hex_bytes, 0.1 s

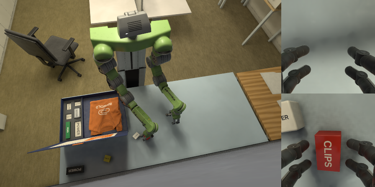R 89 1427 239, -12 99 -9, 79 15 60, 57, tips 18 -37 146, 18 37 146, -18 37 147, -18 -37 147. L 325 1328 373, 2 99 -11, -18 11 98, 58, tips 18 37 146, 18 -37 147, -18 -37 147, -18 37 146. Base. Camera 1459, 2 91 42, 100 -2 0

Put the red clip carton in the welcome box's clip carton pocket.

8058058158008008008A58008008008008008008008008008008008008008008008008008008A3800800800800800800800800800800800800800800800
